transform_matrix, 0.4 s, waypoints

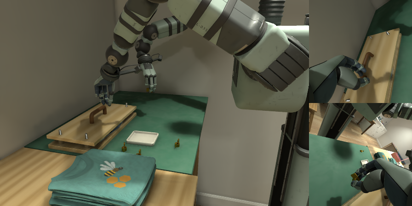R 454 -185 131, 1 -1 -100, -50 87 -1, 8, tips 13 26 105, 21 45 106, 5 48 105, -8 37 46. L 562 33 132, 1 0 -100, -84 54 -1, 13, tips 13 -27 105, 20 -52 105, 5 -52 105, -8 -34 55. Base. Camera 207 738 378, 23 -92 -31, -97 -24 -1
right matrix: -0.867 -0.499 0.007 0.454 -0.499 0.867 -0.012 -0.185 0.000 -0.014 -1.000 0.131; gripper: 0.008; thumb: 0.013 0.026 0.105; index: 0.021 0.045 0.106; middle: 0.005 0.048 0.105; ring: -0.008 0.037 0.046
left matrix: -0.537 -0.843 0.009 0.562 -0.843 0.537 0.001 0.033 -0.005 -0.007 -1.000 0.132; gripper: 0.013; thumb: 0.013 -0.027 0.105; index: 0.020 -0.052 0.105; middle: 0.005 -0.052 0.105; ring: -0.008 -0.034 0.055
base: 0.000 0.000 0.000

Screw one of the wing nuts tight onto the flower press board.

right matrix: -0.867 -0.499 0.006 0.455 -0.499 0.866 -0.010 -0.187 0.000 -0.011 -1.000 0.130; gripper: 0.000; thumb: 0.013 0.037 0.102; index: 0.019 0.041 0.104; middle: 0.005 0.042 0.102
left matrix: -0.537 -0.844 0.007 0.563 -0.844 0.537 0.003 0.031 -0.006 -0.005 -1.000 0.131; thumb: 0.013 -0.026 0.105; index: 0.020 -0.052 0.106; ring: -0.008 -0.034 0.056
base: 0.024 -0.070 0.159
